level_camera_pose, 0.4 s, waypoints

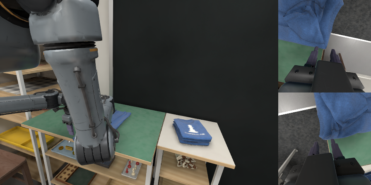R -199 494 631, 3 100 8, 30 -9 95, 42. L -342 494 685, 3 100 8, -30 9 -95, 43. Base. Camera 571, 2 33 94, 100 -7 0
R450624408503600508530491595042 L414624421503600508470509405043 B500500500

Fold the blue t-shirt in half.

R450631408503600508530491595049 L414631422
